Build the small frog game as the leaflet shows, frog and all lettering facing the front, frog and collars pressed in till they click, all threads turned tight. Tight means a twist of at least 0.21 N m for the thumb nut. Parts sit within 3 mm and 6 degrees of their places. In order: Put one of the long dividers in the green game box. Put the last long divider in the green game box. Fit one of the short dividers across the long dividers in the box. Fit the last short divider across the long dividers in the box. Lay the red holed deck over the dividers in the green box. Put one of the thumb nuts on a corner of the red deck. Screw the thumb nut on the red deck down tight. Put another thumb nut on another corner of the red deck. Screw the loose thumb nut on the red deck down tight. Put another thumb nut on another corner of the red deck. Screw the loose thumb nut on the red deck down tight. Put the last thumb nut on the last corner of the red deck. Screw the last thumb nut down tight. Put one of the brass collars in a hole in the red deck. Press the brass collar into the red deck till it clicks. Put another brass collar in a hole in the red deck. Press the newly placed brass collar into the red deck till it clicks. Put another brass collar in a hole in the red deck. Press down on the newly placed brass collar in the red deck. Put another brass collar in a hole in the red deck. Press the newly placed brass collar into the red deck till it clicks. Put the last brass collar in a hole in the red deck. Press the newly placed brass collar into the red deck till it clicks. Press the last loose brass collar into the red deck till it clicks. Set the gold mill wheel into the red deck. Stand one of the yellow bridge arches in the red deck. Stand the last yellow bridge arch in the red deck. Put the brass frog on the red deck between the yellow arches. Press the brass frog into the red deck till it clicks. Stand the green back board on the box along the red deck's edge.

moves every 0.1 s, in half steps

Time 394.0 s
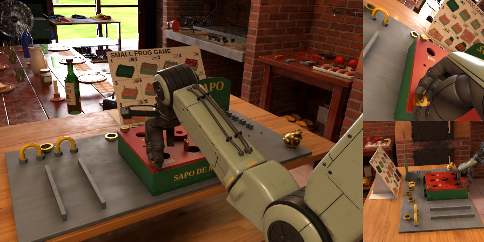C524 R487605427500600500479500598020t519536649i531575650m508574650r487549579e544574331

R500500500500506500500t503530489i498486495m499488495
R500500500500522500500r500500496
R500498500500538500500i498485495m500488495r500500497
R500498502500544500500t505527490r500500497
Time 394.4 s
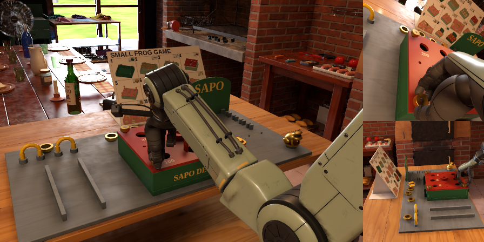C524 R487605427500600500499500600017t516538648i532574650m508575650r487548574e542574331

R500498502500542498500r500501497
R502498500500540498500
R502498500500538500500t510528490i497488496m498486494r500501497
R502498500500534500500
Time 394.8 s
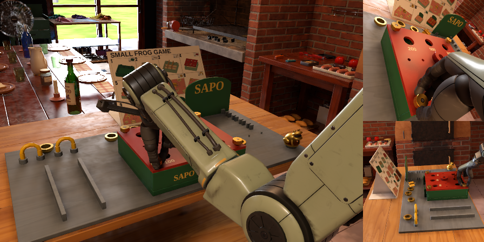C524 R487605427500600500528500596016t512539648i532573650m508575649r487550570e537572333

R502498500500532500500t513527491r500501497
R502498500500532500500
R504498501498530498500t515527490i496487495r500501498
R504498501498528498500
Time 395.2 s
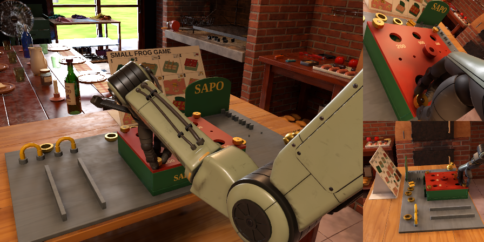C524 R487605427500600500549500587015t512539648i532573650m507574649r487551567e533569336

R504498501500528500500t516527490r499501500
R502498500500526500500
R498498504500522500500t516527490i496484494m500492497r500501500
R497498506500514500500
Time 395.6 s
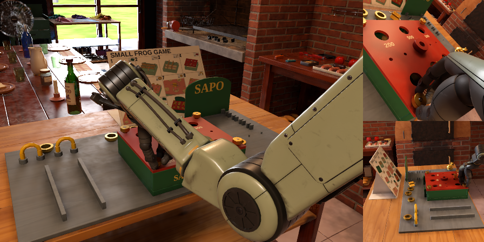C524 R488605427500600501562499578014t513539648i532575650m507569647r486552568e529566338

Rt517527490i496483494m500495498
R498498504
hold
Rt514521493i497487495m500496498
Rt505507499i499495499m500499500
